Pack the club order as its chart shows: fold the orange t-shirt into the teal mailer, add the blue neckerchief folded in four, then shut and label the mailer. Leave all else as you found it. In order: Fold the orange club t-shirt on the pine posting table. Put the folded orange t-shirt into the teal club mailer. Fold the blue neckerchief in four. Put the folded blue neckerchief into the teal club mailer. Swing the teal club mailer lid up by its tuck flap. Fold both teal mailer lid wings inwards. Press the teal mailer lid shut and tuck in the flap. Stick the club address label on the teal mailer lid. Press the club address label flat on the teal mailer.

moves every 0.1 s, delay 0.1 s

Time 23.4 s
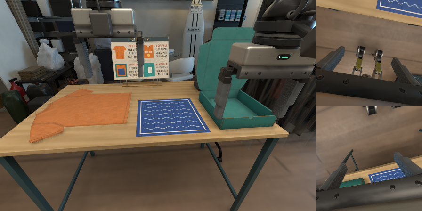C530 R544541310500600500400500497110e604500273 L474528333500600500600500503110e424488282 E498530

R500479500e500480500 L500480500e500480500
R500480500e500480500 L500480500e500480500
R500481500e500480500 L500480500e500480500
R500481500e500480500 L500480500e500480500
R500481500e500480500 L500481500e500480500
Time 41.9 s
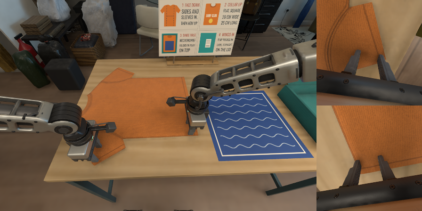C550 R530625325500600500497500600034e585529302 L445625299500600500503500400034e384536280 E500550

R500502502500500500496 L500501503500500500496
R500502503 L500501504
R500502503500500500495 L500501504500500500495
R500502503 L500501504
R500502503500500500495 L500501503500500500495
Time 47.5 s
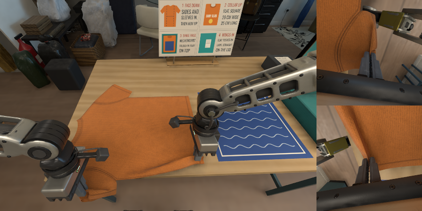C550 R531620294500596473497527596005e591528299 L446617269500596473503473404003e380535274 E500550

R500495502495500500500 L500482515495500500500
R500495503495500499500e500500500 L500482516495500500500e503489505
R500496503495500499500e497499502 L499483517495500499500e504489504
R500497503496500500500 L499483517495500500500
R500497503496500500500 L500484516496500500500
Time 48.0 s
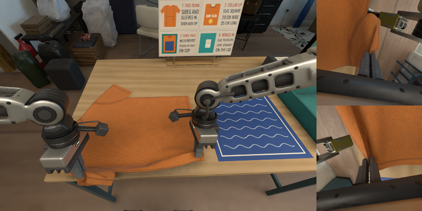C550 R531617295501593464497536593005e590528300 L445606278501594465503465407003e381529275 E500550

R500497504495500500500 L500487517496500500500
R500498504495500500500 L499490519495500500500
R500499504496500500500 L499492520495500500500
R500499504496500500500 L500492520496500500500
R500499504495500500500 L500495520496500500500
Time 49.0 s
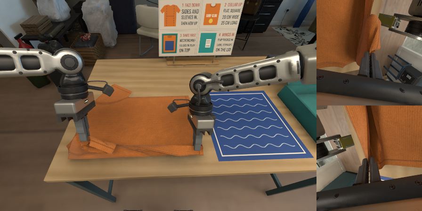C550 R531615299501587450497550586005e587532301 L445597299501586450503450414003e390527286 E500550

R500501504496500500500 L499509523496500500500
R500502504496500500500 L499510522496500500500
R500503504495500500500 L500513520495500500500
R500503505495499500500 L500516520495500500500
R500503505496500500500 L499517520496500500500
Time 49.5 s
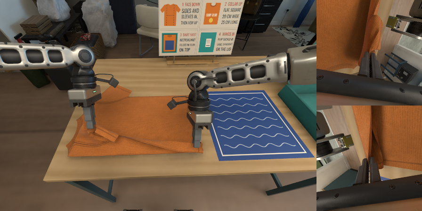C550 R531616302502581441498559581005e584534303 L444602312502581442503442419003e399530295 E500550

R500504504496500500500 L499517519496500500500
R500504504496500500500 L499516516496500500500
R500504504496500499500 L499516513497500500500
R500504503497500499500 L500515511497500500500
R500504503497500500500 L500515510497500500500e522513509
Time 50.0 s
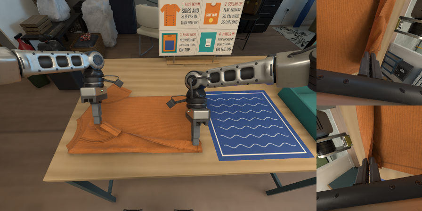C550 R531617304502576435498565576005e580538304 L444611322502576435502435424003e410539301 E500550

R500505504496500500500 L500518509497500500500e524515508
R500506504496500500500 L499518507496500500500
L499512503
R500501500
hold
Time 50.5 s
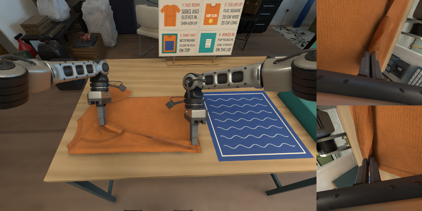C550 R531621306502572431498570572005e576543304 L444620326502572430502430428003e421548304 E500550

hold
R500499499500500500507 L500498498500500500510
R500497497500500500518 L500496496500500500520
R500496496 L500496496
R501496496500500500511 L500496496500500500511
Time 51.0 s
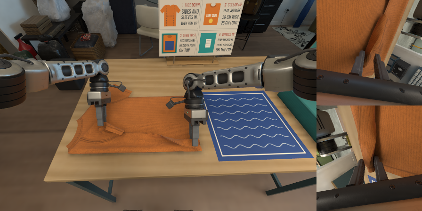C550 R531620305502572431498569572023e577542304 L444620325502572431502431428023e419547303 E500550

R501496496 L501496496
R500496497 L501496497
R499494502 L500494502
R499491507500500500504 L499491507500500500504
R500490509 L500490509
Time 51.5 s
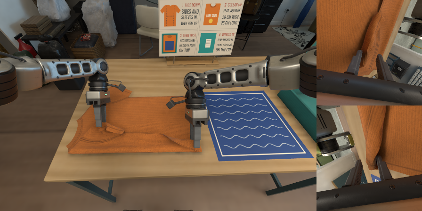C550 R531618304502572431498569572034e579540304 L444617324502572431502431428034e417545303 E500550

R500490509 L500490509
R499491509 L500491509
R499490509501500500500 L500490509501500500500
R500487508507500500500 L499488508507500500500
R501484506513500500503 L499484506513500501503
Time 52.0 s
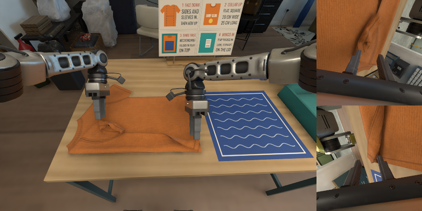C550 R531612309502573431498569573038e577538305 L444612329502573431502431427038e420543304 E500550

R500483504516500500500e516472495 L499482504516500501500e471470490
R499483504517500501500e516471493 L500482504517500500500
R500482505516500501500 L500482505516500500500
R500483505515500501500 L500483505515500500500
R500489503509500500500 L501489503510500500500
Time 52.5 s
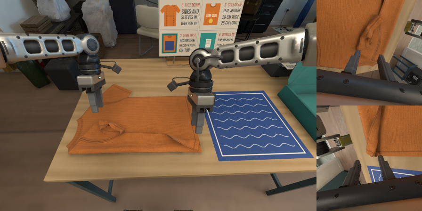C550 R531603312501589455497545589041e586524302 L444602332501589455503455411041e406530299 E500550

R500497500503500500500
hold
hold
R500507492504500500490 L502508489504500500490
R499515483508500500481 L505516479508500500481
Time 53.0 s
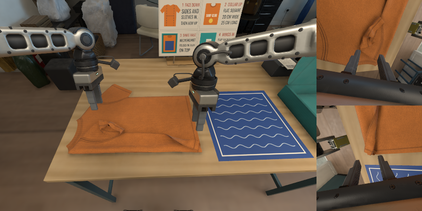C550 R531600313501593463497537593041e588521300 L444599332501593463503463407041e403527297 E500550

R499517478509500500500 L506518475509500500500
R499517479509500500491 L506517476509500500491e485499488
R499518480510500500500 L505518476509500501500e487498489
R499518480510500501494 L505518476510500501494
R499517479509500501500 L505518476510500500500
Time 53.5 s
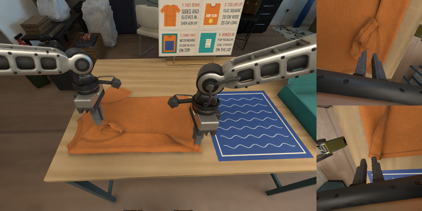C550 R530608303501597477497523597013e591521298 L446608321501597477503477403013e394527291 E500550

R499517481509500500500e501510501 L505517478509500500500
R499515489508500500500e501515501 L504516488507500500500
R500513498507500500500e501512501 L502515499506500500500
R500513502506500500500e498510502 L500515504506500500500
R500513503505500500500 L499515506505500500500
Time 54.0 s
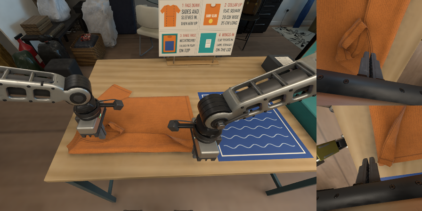C550 R530617295500600494497506600003e592526299 L449617312500600494503494400004e391530288 E500550

R500508507 L500509510503500500500
R500503511 L499503513
R500500513 L499500515
R499500514 L500500515
R499501514 L500500514
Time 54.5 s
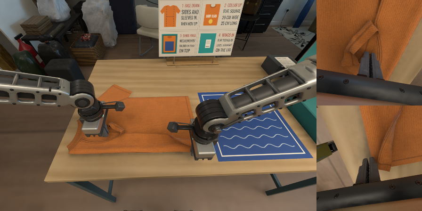C550 R530622299500600500497500600003e591529299 L448623317500600500503500400004e392532289 E500550

R500501513 L499501514
R500501513 L499501514
R499501513 L500500515
R499501513 L500500515
R500501513 L499500515
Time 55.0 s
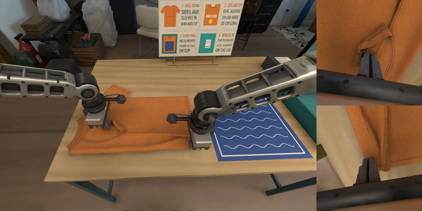C550 R529623307500600500497500600003e590529300 L448623325500600500503500400004e395533292 E500550

R500501514 L499500514
R499501514 L500500515
R499501513 L500500515
R500501513 L500500514e508500506
R500501514 L499501514e508499506
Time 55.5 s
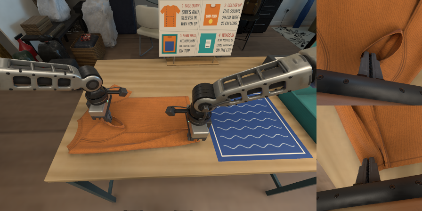C550 R529623314500600500497500600003e588529301 L448623334500600500503500400004e398534294 E500550

R500501514 L499501514
R500501513 L499500515
R499498513501500500514 L500498514500500500513
R499490514e497493501 L499491512
R500482515500500500513e499489500 L497482510500500500522
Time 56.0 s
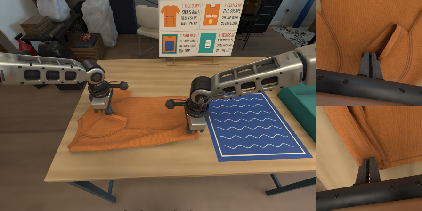C550 R529623321500600500497500600017e587530301 L448623342500600500503500400008e402535297 E500550

R501478514e501489499 L496477509
R501479513e503489498 L497478507
R501488508e501493499 L498487504
R500496503
hold
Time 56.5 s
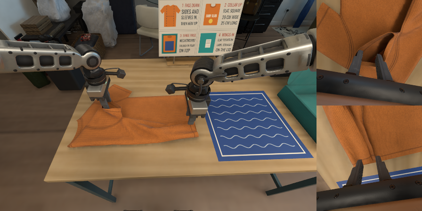C550 R529613328500600500497500600030e587524301 L446613346500600500503500400030e402530297 E500550

hold
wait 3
L500501500500500500490
L500501499500500500490
L500501499500500500490
L500500500500500500490
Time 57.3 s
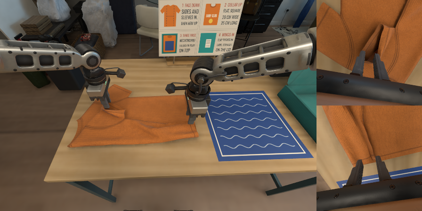C550 R529613328500600500497500600030e587524301 L446613346500600500503500400020e402530297 E500550

L499497503500500500488
L499493506
L498491508
L498491508
L498491508
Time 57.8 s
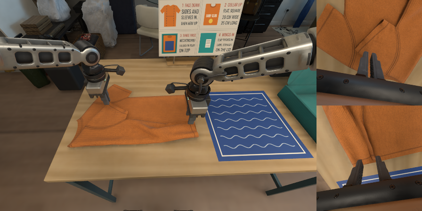C550 R529613328500600500497500600030e587524301 L446611347500600500503500400007e402530297 E500550

L498491508
L498494505
hold
hold
R501501502493500500500 L500503502500500500504
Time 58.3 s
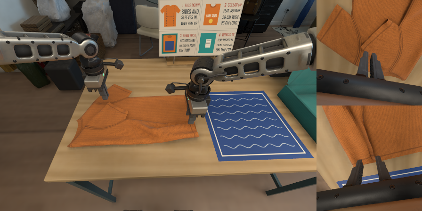C550 R529613328500600500497500600030e587524301 L445607351500600500503500400007e403529297 E500550

R501503505486500500497 L499507503500500500509
R501504506483500499500 L499508503
R501503505483500499500 L499507503500500500505
R501502505484500500500 L499507503
R501502506484500500500 L500507503500500500505
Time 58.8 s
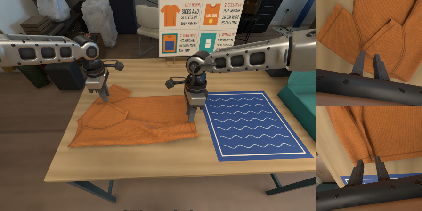C550 R530614330501598479497521598027e581530304 L445610352500600500503500400021e404530298 E500550

R501503505484500499500 L499507504
R500503505484500499500 L499507504500500500505e504502502
R501502506484500499497 L499507503
R502502507484500499500 L499507503501500500505
R501501506486500499500 L499507502
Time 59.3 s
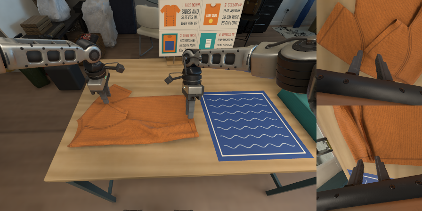C550 R530616333502585447497553585024e566541307 L444614354500600500503500400031e406532299 E500550

R500501504490500500500 L499505503
R501500503494500500500 L499504503
hold
R501500500
hold
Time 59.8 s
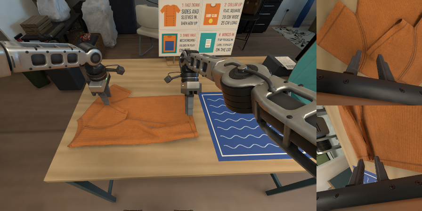C550 R530616335502574433497567574024e544552305 L444617355500600500503500400036e407534300 E500550

hold
R500501501503500499500 L500501500
R500502500506501500500 L500502500
R500502498508501500500 L501503500
R499502497509500500500 L501504500
